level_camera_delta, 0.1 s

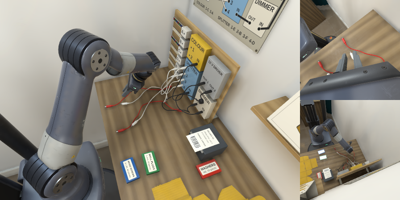R -110 628 587, -54 84 1, 2 1 100, 21. Base. Camera 719, 2 76 65, 100 -2 0

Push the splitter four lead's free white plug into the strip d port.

R510533500500481503500 B500500500
